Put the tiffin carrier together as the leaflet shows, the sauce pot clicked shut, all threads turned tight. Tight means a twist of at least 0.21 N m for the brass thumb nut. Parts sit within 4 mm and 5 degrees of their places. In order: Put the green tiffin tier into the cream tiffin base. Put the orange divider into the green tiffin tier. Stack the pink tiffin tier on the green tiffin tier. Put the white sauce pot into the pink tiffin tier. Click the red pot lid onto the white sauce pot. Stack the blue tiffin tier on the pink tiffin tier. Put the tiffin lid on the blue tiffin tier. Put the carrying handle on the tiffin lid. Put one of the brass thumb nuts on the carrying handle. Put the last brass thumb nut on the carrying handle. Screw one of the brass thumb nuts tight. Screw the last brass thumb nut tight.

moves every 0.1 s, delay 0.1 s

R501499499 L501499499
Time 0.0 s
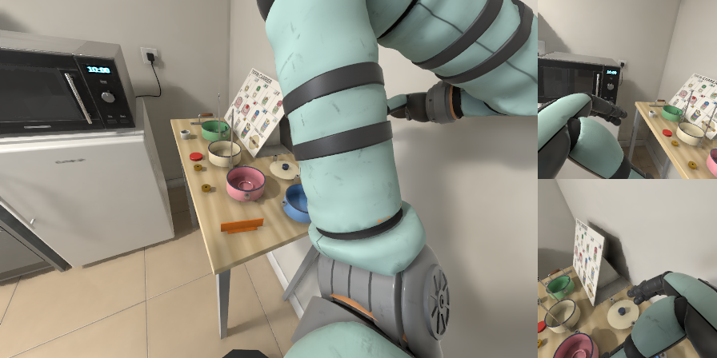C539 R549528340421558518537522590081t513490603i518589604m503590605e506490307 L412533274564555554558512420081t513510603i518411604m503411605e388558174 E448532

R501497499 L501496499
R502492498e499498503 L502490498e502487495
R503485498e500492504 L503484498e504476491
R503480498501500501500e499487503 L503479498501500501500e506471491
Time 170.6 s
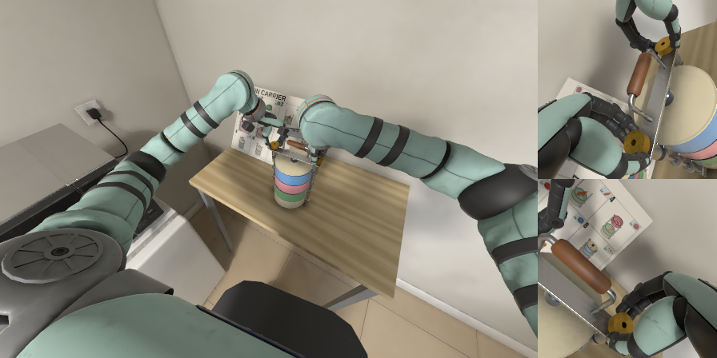C550 R533590346500600500567500574021t513523604i520556605m505558605e580552288 L502590364500600500404500473021t514477604i521442605m505444605e424577323 E520547

R501498498500509500500t500499500i500501500m500501500 L500498498500509500500t500501500i500499500m500499500
R500498497500501500500t500499500 L500498498501501500500t500501500i500499500m500499500
R500498497500495500500t500499500i500502500m500502500 L501499498501494500500t500502500i500498500m500498500
R500498498500477500500t500498500i500502500m500502500 L501499498500477500500t500503500i500498500m500498500e495502498
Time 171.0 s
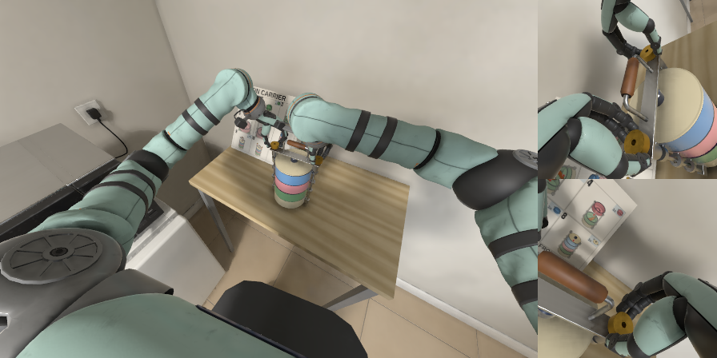C550 R533590346500600500571500571025t512522604i520558605m505560605e579550288 L502590364500600501403500477025t514479604i521440606m505443606e424577323 E520547

R500499498500459500500 L500498498500459501500t500503500i500497500m500497500
R502499498500451500500 L501498497500451501500i500498500e496494501
R502498498500450500500t500503500i500499500m500497500 L502498498500451500500t499497500i499504500m501504500
R502498498500449501500t500504500i500497500m500495500 L502498498500450499500t499495500i499506500m501506500
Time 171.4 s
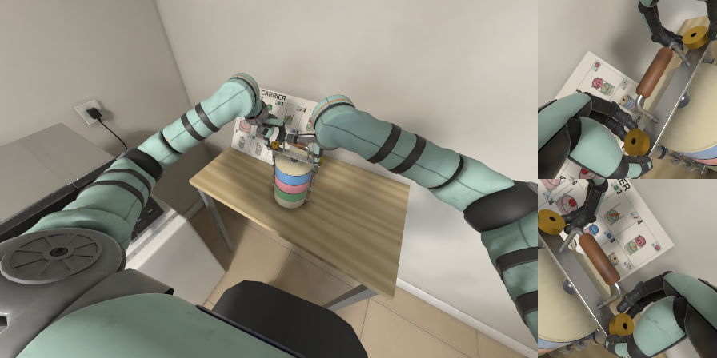C550 R533590346501600499520500598028t512520604i520559605m505561605e588560284 L502590364499600500432499427030t514481604i521438606m505440606e422575324 E520547

R501499499501453501500m500495500 L501498499501453499500i499506500
R501499500501470501500t500499500i500497501m500501500 L500498499501470500500t499499500i500501500m500502499
R501498500501488501500t500502499i500501500m500499499 L500498499500489500500t501494498i500502499m500502498
R500498499500499501500t499507499i500499500m500498499 L499498499500499500500t502489497i499504498m499504497e504503500
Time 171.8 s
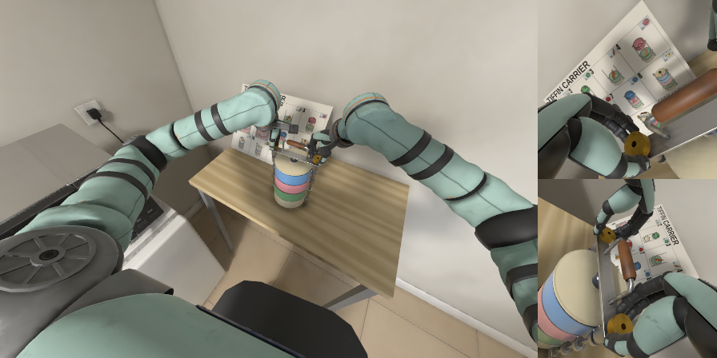C550 R533590346500600500465500594024t513521605i520556605m505559605e595568278 L502590364500600500480500402023t512479605i520442606m506444605e427569327 E520547

R499498499500505500500t500509498m500496499 L499498499500505500500t503488497
R499498499500518500500t500505499i500500499m500498500 L500498499500518500500i499505499m500505499
R500499499500531500500t500505499 L500498499500531500500m500504499
R500499499500536500500t501506499m500497499e486491510 L500498499500537500500t501489497
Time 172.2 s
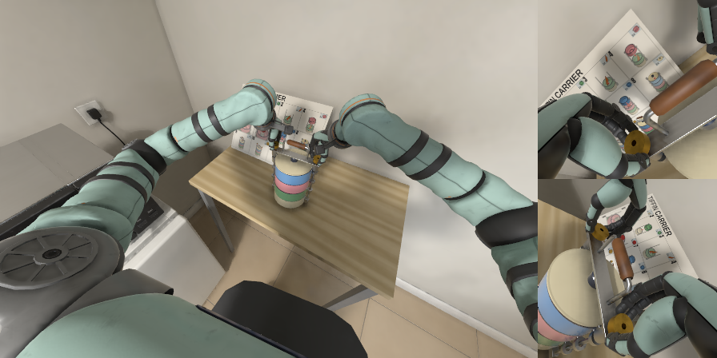C550 R533590346500600500490500600022t512522604i520556604m505558605e593565280 L502590364500600500456500410021t514478604i520442605m505445605e424572325 E520547

R500498499501537500500t501507498i500499500m500496498 L500498498500537500500t500491498m500503499
R500498499501538500500t502508498i499498500m500495498 L501498498500537500500t499490498m500504499e498510496
R501498499500538500500t502509498i499497500 L501498498500538500500i500507499
R501498498500538499500t502509498m499494498 L501498498500538500500
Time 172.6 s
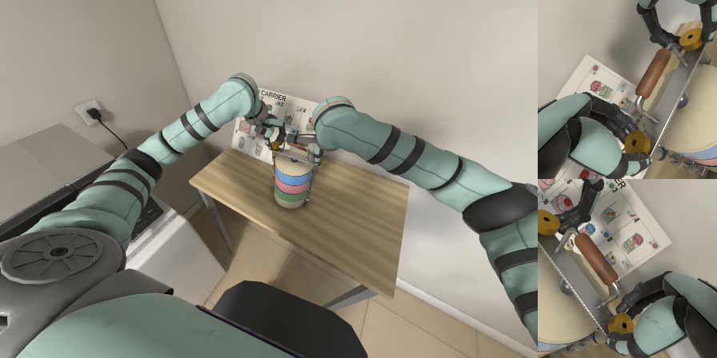C550 R533590346499600500545500589021t513523604i520556605m506558605e586559285 L502590364500600500414500448021t514477604i520442605m505445605e422576323 E520547

R500498498500535499500t501507499m500495499 L500498498500535500500t500492498i500505499m500503499
R500498498500522499500t500502500i500499500m500498500 L500499498501522500500t500497499i499501499m500501499
R501498497500509500500t499499500i500501500m500501500 L501498498501508500500t500501500i499499500m500499500
R501498497500501500500t500498500i500501500m500501500 Lt500502500i499499500m500499500
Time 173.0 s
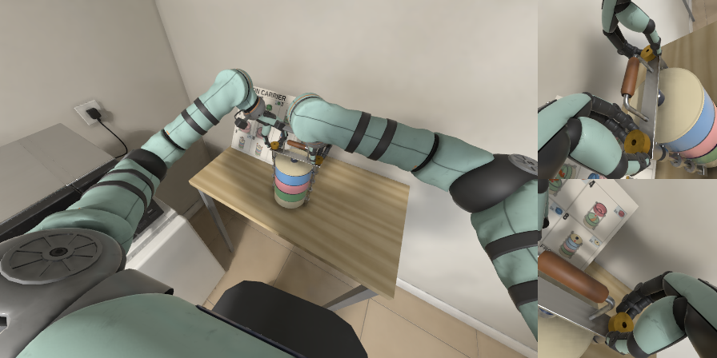C550 R533590346500600500573500568023t513523604i520557605m506559606e579551288 L502590364500600500402500480023t514478604i520441605m505444605e424576323 E520547

R501498497500494500500t500498500i500502500m500502500 L501498498500495500500t500502500i500498500m500498500
R500498498500477500500t500498500 L500499498500477501500t500503500i500498500m500498500e496502498
R500499498500460500500i500501500 L500499498500459501500t500503500i500497500m500497500
R501499498500451500500 L501498498500451500500
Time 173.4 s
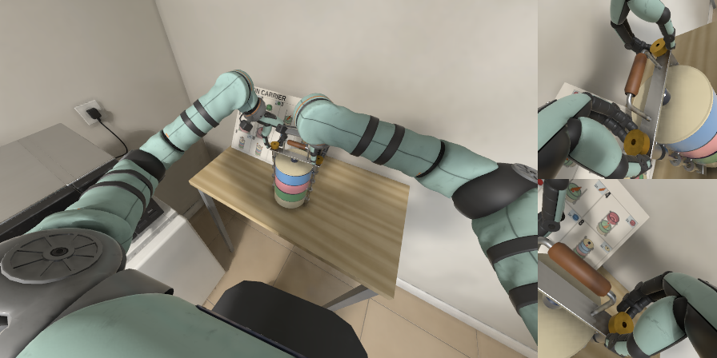C550 R533590346501600499547500588027t513521604i520559605m506562606e585559285 L502590364499600500414499449028t514481604i520439606m505441605e422576323 E520547

R502498498500449500500t500503500i500498500 L501498498500450500500t499496500i500504500m500503500e504491504
R502498498501450501500t500504500i500496500 L501498498501450500500t499494500i500506500m500505500
R501499499501453501500m500499500 L501498499501453500500i500506500
R501499500501470501500t500501500i500501500 L501498499501470500500t500499500i500501500m500500499
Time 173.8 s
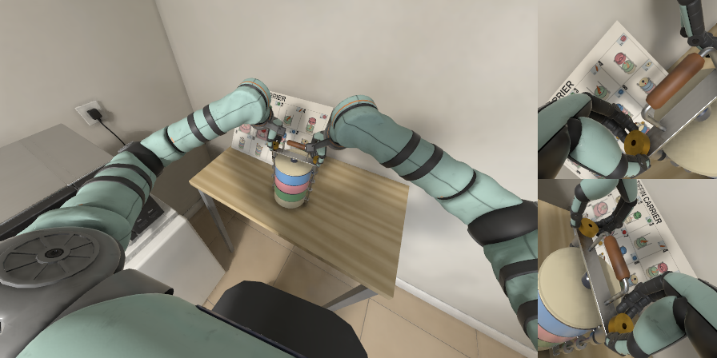C550 R533590346501600500475500597024t513523605i520556605m506561606e594568279 L502590364500600500471500404023t512479605i520442606m505444606e425570327 E520547

R501499500501488501500t500504499i500500499m500497499 L501498499500489500500t502494498i500502499m500501499
R500499500500499500500t500509497i500498499m500495498 L499498499500499500500t502490497i499503498m500503498
R499498499500505500500t500511497i500496499m500495498 L499498499500505500500
R499498499500518500500t499506498i500499500m500497499 L500498499500519500500t502492498i499504499
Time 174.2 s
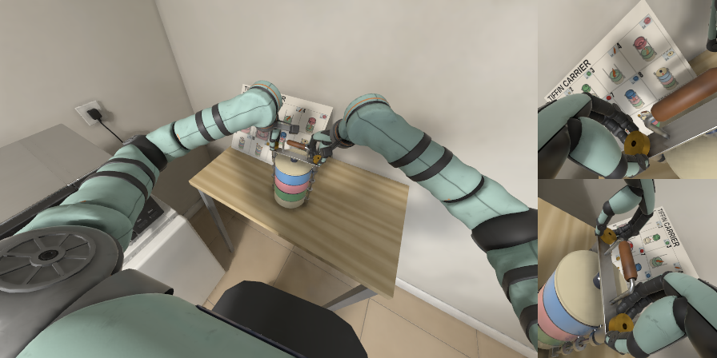C550 R533590346500600500468500595021t514524604i520555604m506559605e595569278 L502590364500600500477500403022t512477604i520442605m505444605e426569327 E520547

R500498499500531500500t500504499 L500498499500531500500t502493499
R500498499500536500500t500506499 L500498499500536500500t501493499m500503500e488515492
R500498499500537500500i500499500m499496499 L500499499500537500500t500492498i500505499
R500498499500538500500t501506499m499497499 L500499499500537500500t499491498i500506499m500504499
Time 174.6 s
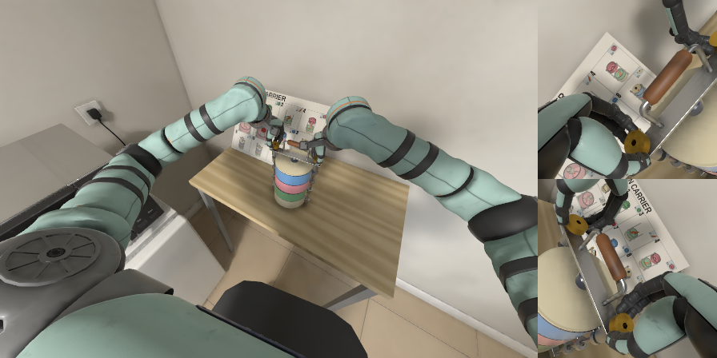C550 R533590346500600500518500598021t513524604i520556605m506560605e590563283 L502590364500600500432500426022t514477604i520442605m505445605e422574324 E520547

R501498499501537500500m499496499 L501498499500537500500t499489497
R502498498501537500500t501506499i499498500m500495499 L501498498500538500500e507506500
R501498498500535500500t500505499m500496499 L501498498500535500500t499492498i499505499m500503499
R501498498500523500500t499502500i500499500m500499500 L501498498501522500500t500498500i500502500m500501500
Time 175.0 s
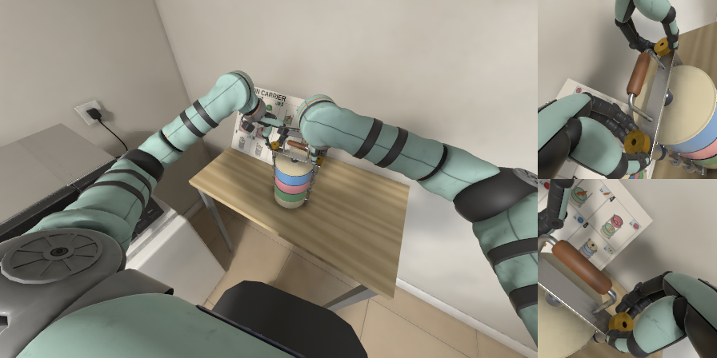C550 R533590346500600500567500574021t514525604i520556605m505560605e580554288 L502590364500600500404500473021t514477604i520442605m505444605e424576323 E520547

R501498497500509500500t499499500i500500499m500501500 L500498498501509500500t500501500i500499500m500499500
R501498497500501500500t499499500i500501500m500502500 L500498497500501500500t500502500i500499500m500499500
R501498497500498500500t500498500i500502500m500502500 L501498497500498501500t500502500i500498500m500498500
Rt500498500i500503500m500503500 Lt500503500i500498500m500498500
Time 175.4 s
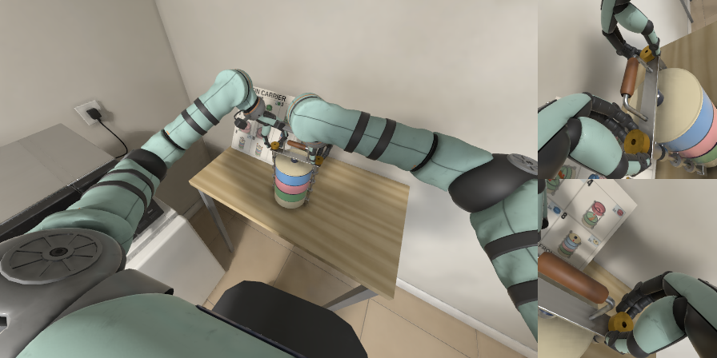C550 R533590346501600500572500569024t514523605i520558605m505562605e579552288 L502590364500600500402500479025t514479604i521440606m505442605e424576324 E520547

Rm500502500 L501498498500499500500t500503500i500498500m500498500
Rm500499500 Li500500499m500498500
Rm500497500 L500499499
hold
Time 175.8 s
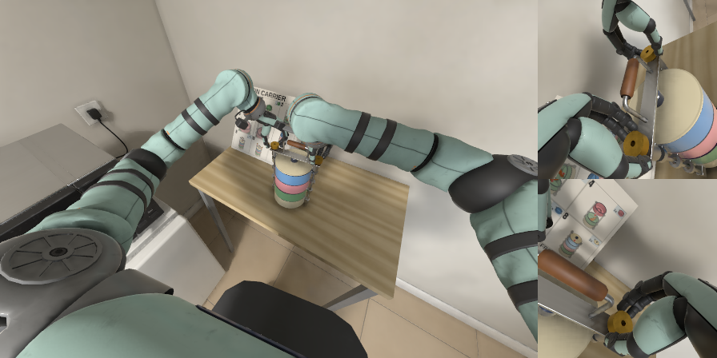C550 R533590346501600500572500570027t514522605i520560605m505562605e579552288 L502590364500600500402500478029t514481604i521439605m505440605e424576324 E520547

Lt499501500
R501499499501496500500i500499500 L501498498500497500500i500500501m501499500
R502499499501491500500 L500498498500491500500t499501500
R502499499500480500500 L500498499500480500500
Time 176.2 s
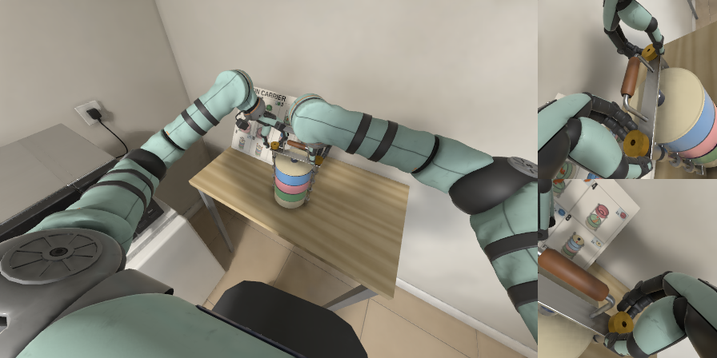C550 R533590346501600501567499574026t514522605i520559605m505561605e580554288 L502590364500600500404500472030t513482604i521439605m505439605e423576323 E520547

R500499499499466500500t500498500 L500499499500466501500e494498499
R501498498500457500500 L501499498500457501500
R502498498500454501500 L502498498501455500500e503492504
R502499499500454501500t499504500i500497501m500495500 L501497498501454500500t500495500i499507500m500505500
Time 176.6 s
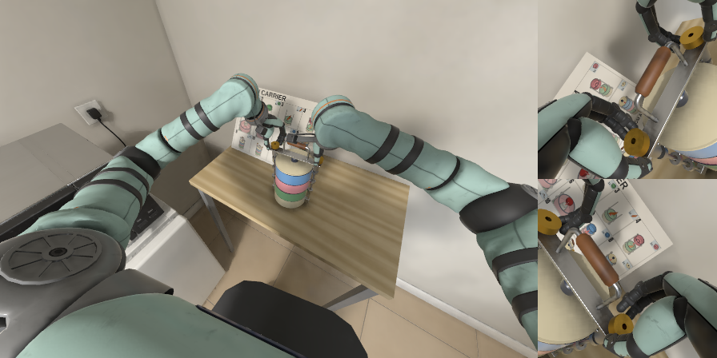C550 R533590346501600499514500599027t514520605i520559605m505560605e590564282 L502590364499600500436499423031t513482604i521439606m506439605e422573324 E520547

R501499499501454500500 L501498498500454500500
R501498499501464500500t499500500i500496500m500495500 L501498499501464500500m500505500
R501499499500481501500t499503499i499500500m500500499 L500498499501481500500t500499500i500503499m500501500
R500499500500495501500t499507498i499499499m500498499 Lt501495499i500504499m500501499
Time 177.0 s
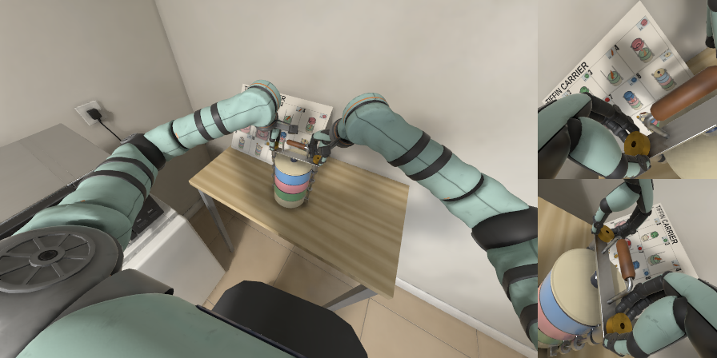C550 R533590347500600500464500593024t514520605i520556605m505557605e594569278 L502590364499600500482500402024t512480605i520444606m506444605e426567327 E520547

R498498499500502501500t500513497i499497499m500497498 L499499499500502500500t501490497i499505498m499503498
R498498498500511500500m500496499 L499499499500512500500t501488497i499506498m499504498
R499499499500525500500i500496499 L499498499499525500500t501491498m500502499e490514493
R499498499500535500500m500495498e488492509 L499498499499534500500i499506499m500502500
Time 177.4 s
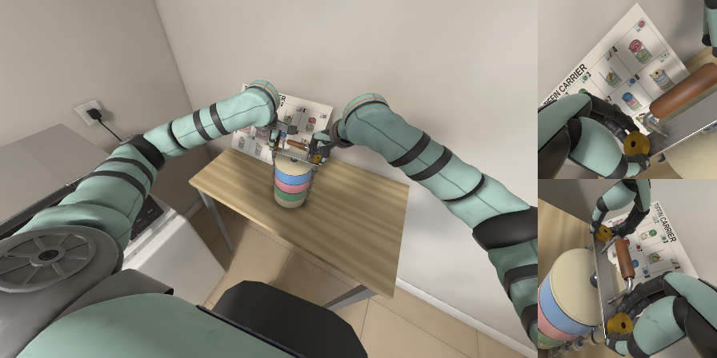C550 R533591347500600500482500598022t512522604i520556605m505557605e594567279 L502590364499600500464499407022t513478604i520444605m505445604e424570326 E520547

R499498499500537500500 L499498499500537500500i499507498m500503499
R499498499500537500500m500494498 L499498499501538499500t500490498i499508498m500504499
R500498499500538500500 L500498499500538499500
R500498498500538499500 L500498499500537500500
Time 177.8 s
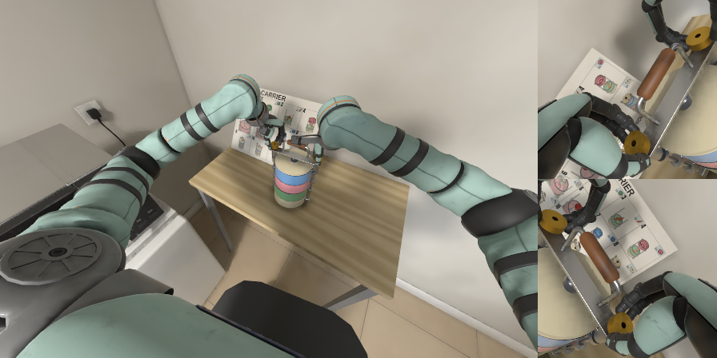C550 R533590347499600500537500593021t512523604i520556605m506557605e586562284 L502590364500600500419500441021t514478604i521443606m505445605e421574323 E520547

R500498498500537499500t503511497 L500498499500537500500e509505501
R500498498501529499500t501505499i499498500m500497499 L500498498500529500500t500495499i499504499m500502500
R500498498501516499500t499500500i500499500m500499500 L500498498500515500500t500501500i500501500m500501500
R500498498500505500500t499499500i500501500m500501500 Li500499500m500499500
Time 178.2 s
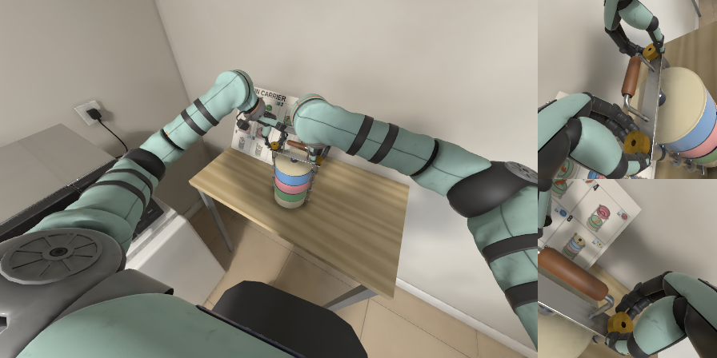C550 R533591346501600501571499570022t512522604i520556605m506558605e579553288 L502590364500600501402500478022t514478604i521442606m505444605e423575324 E520547

R501498498500499500500t500498500i500502500m500501500 L500498498500499500500t500502500i500499500m500498500
R500498498500486500500t500498500i500503500m500502500 L500498498500487500500t500502500i500498500m500498500
R500499498499467500500t500497500m500503500 L500499498500467500500t500503500i500498500m500497500
R501499497500454500500 L501499498500454500500i500498500e494495500
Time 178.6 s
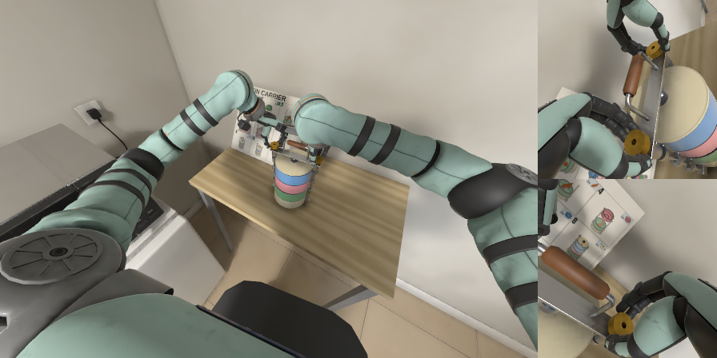C550 R533591347500600500553500585027t512520605i520559605m506561605e583559286 L502591364499600500410500456027t514480604i521440606m505441605e421575323 E520547

R502498497500450500500 L501498497500451500500t500502500
R502498499500450500500t501505500i500495500m500495500 L502498498500450500500t499495500i499507499m500505500
R501499500500450501500t501506500 L501498499500450500500m500505500e519485510
R501499499501460501500 L501498499501461500500m500505500
